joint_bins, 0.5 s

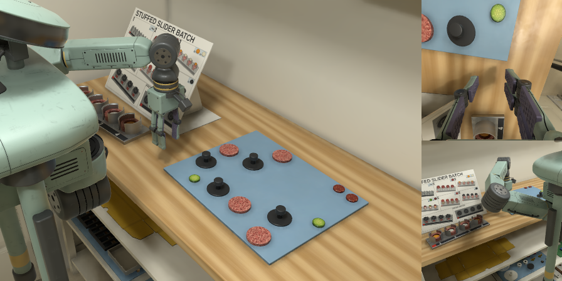R joints -91 112 64 127 57 96 41, 534 107 82, 0 1 -100, -99 -11 0, 46. Torso joints 586. Base. Camera -61 -776 757, 54 64 -54, 77 -64 2

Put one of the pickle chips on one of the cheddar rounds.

183 128 127 140 127 122 62 99 129 128 128 128
